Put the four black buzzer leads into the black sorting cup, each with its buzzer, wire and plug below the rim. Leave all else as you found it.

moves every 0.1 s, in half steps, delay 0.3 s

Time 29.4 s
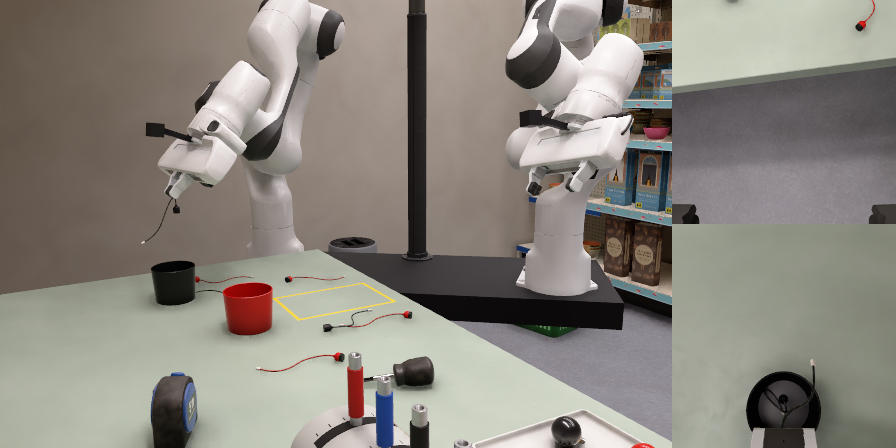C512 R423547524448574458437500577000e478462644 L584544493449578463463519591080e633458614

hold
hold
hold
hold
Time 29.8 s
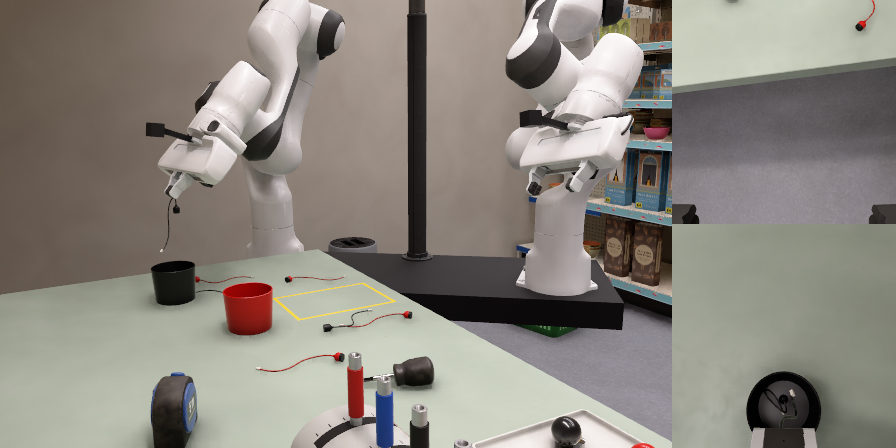C512 R423547524448574458437500577000e478462644 L584544493449578463463519591080e633458614

hold
hold
hold
hold
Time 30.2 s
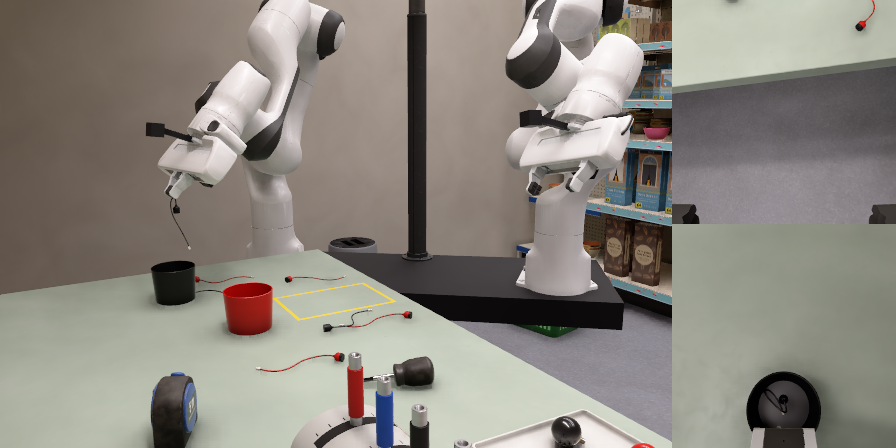C512 R423547524448574458437500577000e478462644 L584544493449578463463519591080e633458614

hold
hold
hold
hold
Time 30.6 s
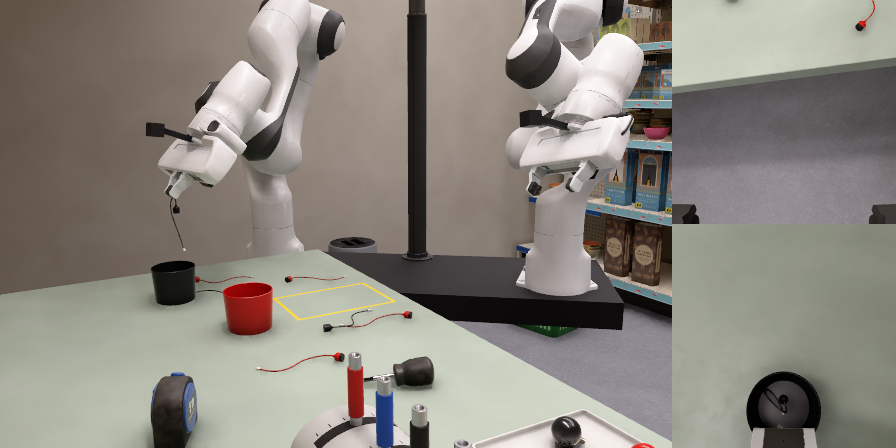C512 R423547524448574458437500577000e478462644 L584544493449578463463519591080e633458614

hold
R500508500e506502495
R500516500e505502487
R500532500e504502477
